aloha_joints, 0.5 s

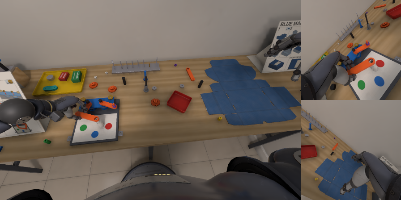R joints 45 122 -39 119 110 -52 8, 379 -478 1128, 0 0 -100, 100 0 0, 96, tips 15 -12 123, 21 106 124, 4 106 125, -13 107 122, -28 104 102. L joints 65 83 -86 130 -123 42 -143, 418 265 899, -4 -9 -99, -92 38 0, 19, tips 15 -29 124, 24 -63 126, 6 -63 125, -10 -43 56, -22 -42 51. Torso joints 694. Base. Camera 121 -10 1393, 55 -8 -83, -14 -99 0
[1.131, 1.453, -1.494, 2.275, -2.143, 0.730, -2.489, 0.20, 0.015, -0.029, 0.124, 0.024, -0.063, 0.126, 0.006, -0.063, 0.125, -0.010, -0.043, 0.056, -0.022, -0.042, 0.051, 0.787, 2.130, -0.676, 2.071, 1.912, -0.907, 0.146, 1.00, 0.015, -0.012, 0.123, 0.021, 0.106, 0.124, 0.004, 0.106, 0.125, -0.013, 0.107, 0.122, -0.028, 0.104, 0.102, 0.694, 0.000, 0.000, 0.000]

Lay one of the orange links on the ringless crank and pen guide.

[1.127, 1.448, -1.494, 2.274, -2.151, 0.730, -2.482, 0.05, 0.016, -0.043, 0.120, 0.022, -0.054, 0.123, 0.006, -0.057, 0.123, -0.010, -0.043, 0.056, -0.021, -0.041, 0.052, 0.787, 2.130, -0.676, 2.071, 1.912, -0.907, 0.146, 1.00, 0.015, -0.012, 0.123, 0.021, 0.106, 0.124, 0.004, 0.106, 0.125, -0.013, 0.107, 0.122, -0.028, 0.104, 0.102, 0.694, 0.000, 0.000, 0.000]
